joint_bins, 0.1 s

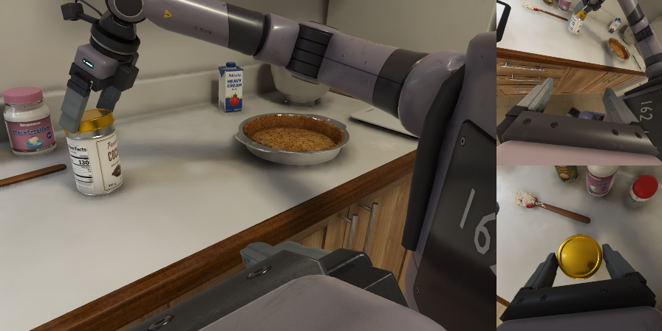R joints 92 62 -76 81 -106 81 29, 573 -450 1052, 46 -9 -88, -19 -98 0, 84. L joints 58 28 -25 140 -95 89 39, 309 44 1141, 23 -81 -54, -85 -44 30, 94. Torso joints 369. Camera 267 135 1261, 6 -90 -44, -100 -8 4

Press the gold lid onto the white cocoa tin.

128 127 128 126 129 129 127 193 128 128 128 128 128 128 128 255 128
